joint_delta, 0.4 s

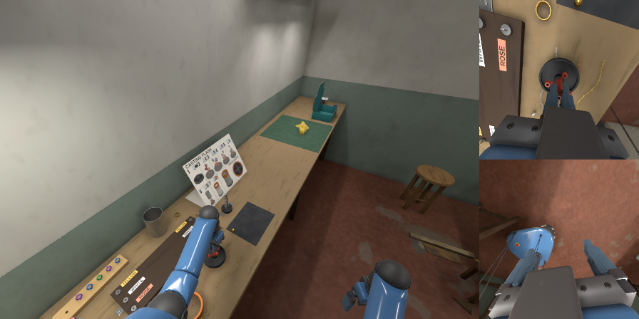R joints 33 -1 111 0 -110 -33, 365 -402 122, 0 0 -100, 0 -100 0, 94. L joints -10 27 65 0 -92 -18, 585 125 81, 0 0 -100, -47 -88 0, 10. Torso joints 831. Base. Camera 112 1 912, 80 1 -59, 2 -100 0

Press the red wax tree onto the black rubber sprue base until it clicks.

R500501501500498500500 L500498503501495500510 B500500500
